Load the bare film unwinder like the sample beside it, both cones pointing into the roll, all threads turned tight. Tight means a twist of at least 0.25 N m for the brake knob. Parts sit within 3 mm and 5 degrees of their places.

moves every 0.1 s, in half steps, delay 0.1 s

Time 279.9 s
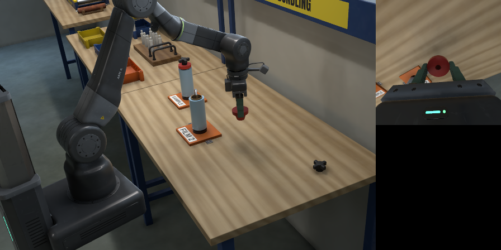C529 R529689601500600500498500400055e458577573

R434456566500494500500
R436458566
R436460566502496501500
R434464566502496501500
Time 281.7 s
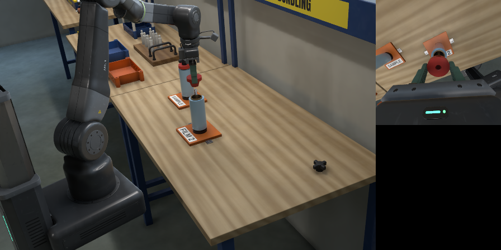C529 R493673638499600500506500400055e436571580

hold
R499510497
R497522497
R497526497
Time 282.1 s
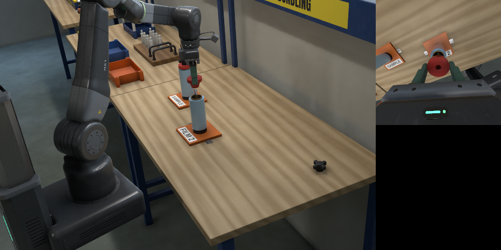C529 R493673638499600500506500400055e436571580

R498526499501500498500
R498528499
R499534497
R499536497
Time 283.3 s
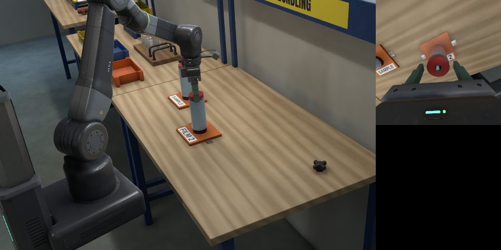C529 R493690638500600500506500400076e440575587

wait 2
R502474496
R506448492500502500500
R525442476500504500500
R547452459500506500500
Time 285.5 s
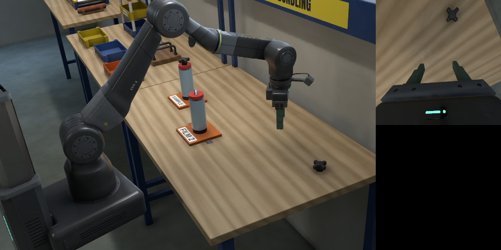C529 R564695581499600500476500403072e481593568

R573544439500510500500
R572548441500510500500
R567554443499510497500
R560558449499510497500
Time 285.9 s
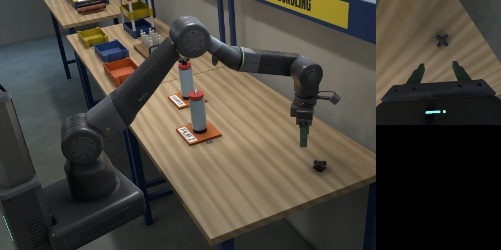C529 R581706567499600500470500405072e495607563

R543552464
R524542480501504498500
R508522492
hold
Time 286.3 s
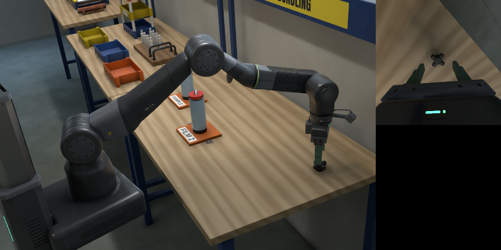C529 R590717560500600500465500406072e504620560

R497498501
hold
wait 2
R497496503
hold
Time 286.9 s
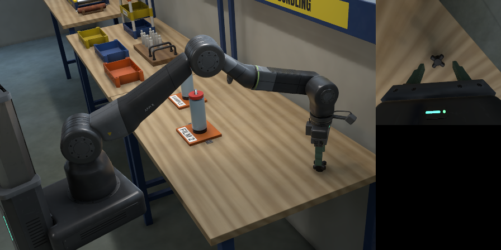C529 R590717560500600500465500406072e505621559

hold
hold
R497516501500496500494
R499536502500490500500
R499546502
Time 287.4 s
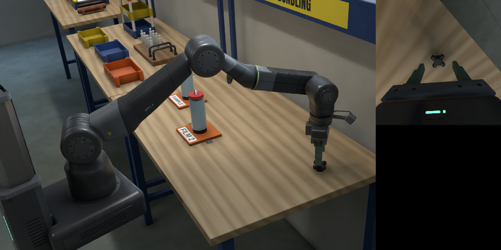C529 R590718560500600500466500406072e505621560

R497540501
R496524500
hold
hold
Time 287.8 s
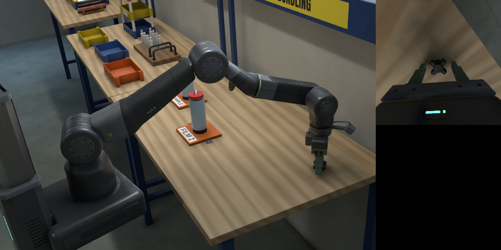C529 R590727561500600500469500405066e507626560

R498496499500500500463
hold
hold
hold
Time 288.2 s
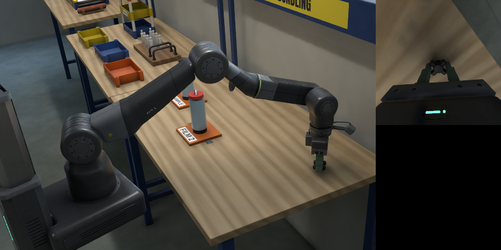C529 R590727561500600500469500405036e507626560

R497494501
R494474504500498500492
R488452508500494500500
R468438524498490499500
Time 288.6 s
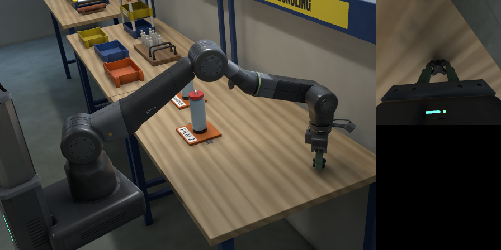C529 R589724561500600500470500404035e506625560

R446434541500488500500
R434436555500486500500
R429442557500484500500
R425448560499484502500
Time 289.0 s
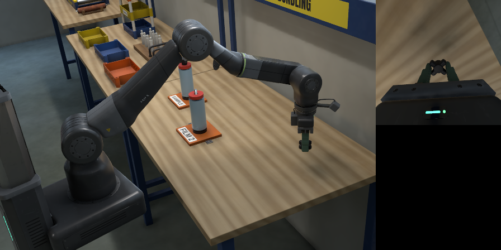C529 R578710571500600500480500402035e497610564

R423452559499484502500
R421454560500484500500
R421456560500486500500
R423458561500486500500
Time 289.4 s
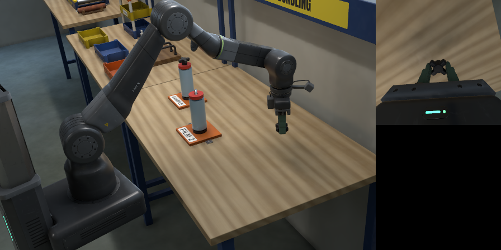C529 R561700584501600500492500400035e484595569

R423460561502484501500
R420460562501484503500
R420462562499484502500
R422464563500484500500
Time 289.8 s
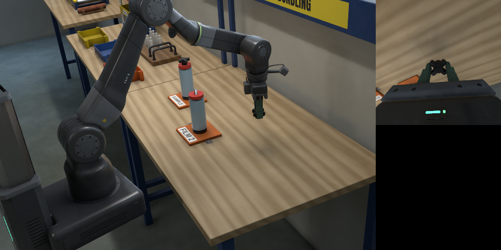C529 R544691597500600500504500400035e470585573

R420466562500484500500
R420466562500486500500
R420468562502486501500
R419470564501484503500
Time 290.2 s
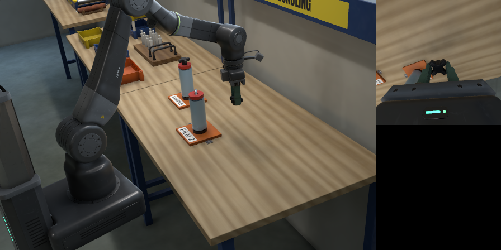C529 R527684612501600500516499401035e457578576

R419470564499484502500
R419472564500484500500
R420476562502484501500
R420480562502486501500
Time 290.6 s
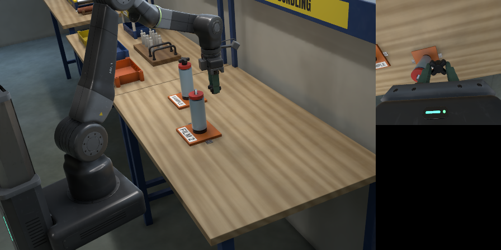C529 R509678626500600500528499404035e445573578

R424486557500486500500
R441496543500488500500
R463506528502492501500
R481508514
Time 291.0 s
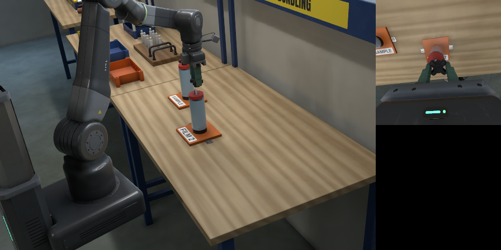C529 R494676637500600500537499407035e437572581

hold
hold
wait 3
R502498496
hold
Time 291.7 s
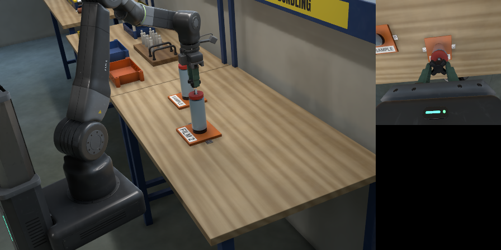C529 R493677639500600500538500407035e436572582

R500498496
hold
hold
R499500497
R499504497
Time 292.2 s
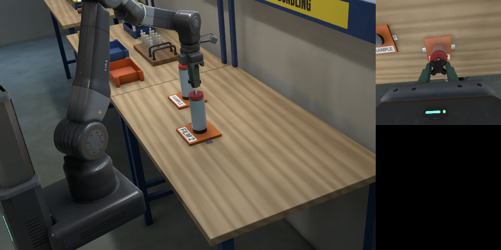C529 R493677638500600500538500407035e436572582

R499508497
R499510497
R499510497
R499508497
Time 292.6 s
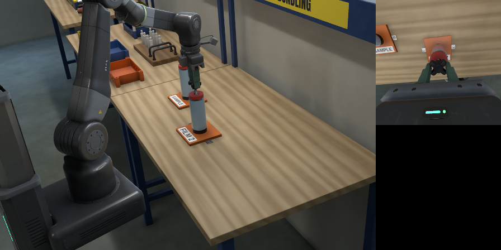C529 R493679638500600500538500407035e437572582

R499508497
R499510497
R499510497
R498510499
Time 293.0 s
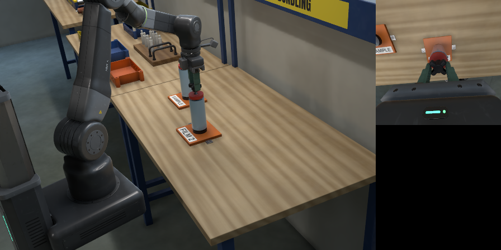C529 R493681638500600500538500407035e438573583

R498506499
hold
hold
R499500497500546500500
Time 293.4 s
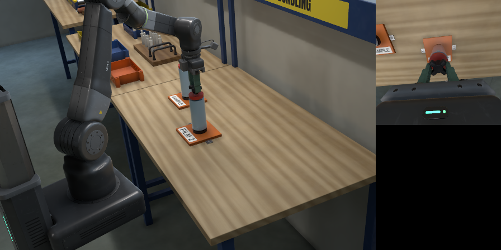C529 R493683638500600500538500407035e438573584

R499500497500592500500
R499500497500608500500
R499500497500608500500
R499500497500608500500
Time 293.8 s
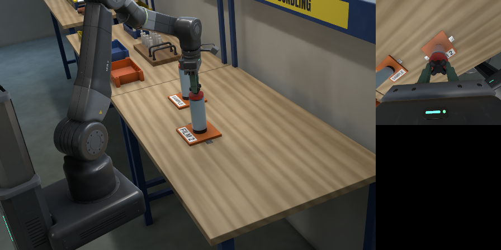C529 R493683638500600500474500404035e438573584

R499500497500608500500
R499500497500610500500
R499500497500602500519
R499500497500562500500
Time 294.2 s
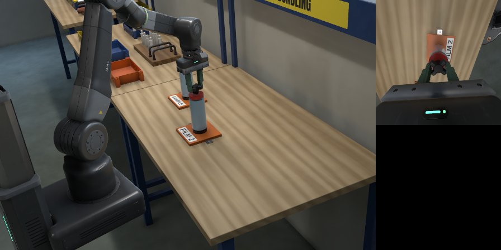C529 R493683638500600500411500454035e438573584

R499500497500522500500
hold
hold
hold
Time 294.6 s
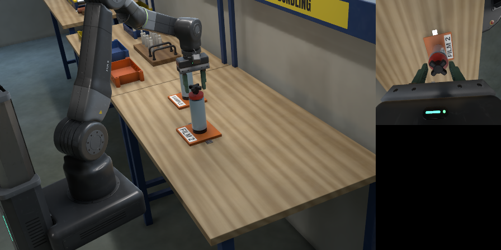C529 R493683638500600500404500471054e438573584

R498496499
R493492497
R489488491500498500500
R492490473500492500500
R499496456500484500500
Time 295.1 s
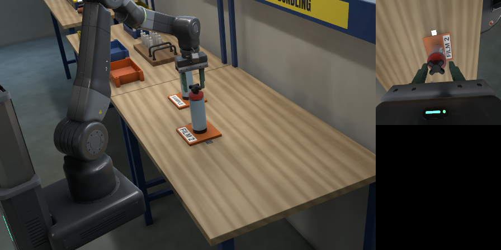C529 R492682637500600500405500469054e437573583

R490498450500482500500
R475500457500482500500
R462500471500480500500
R456500486500480500500
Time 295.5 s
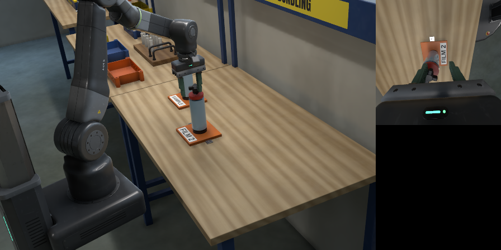C529 R489682628500600500410500456055e434569577

R457498504500480500500
R463498517500482500500
R474500531500482500500
R486500540499480502500
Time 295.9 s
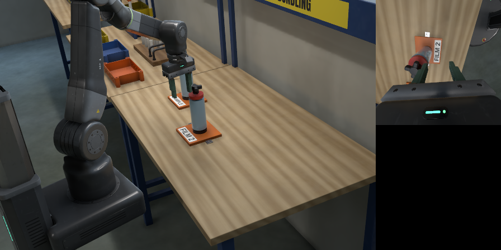C529 R481682629500600500417500444054e430568575

R505498541499480502500
R521500537500480500500
R534500527503480499500
R544500514502482501500
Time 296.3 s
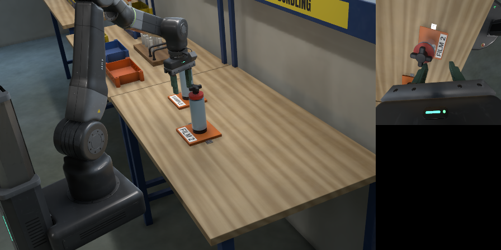C529 R483682638500600500427500432054e431570581

R549498497500482500500
R548500483500482500500
R542498467501480498500
R531498457501480498500
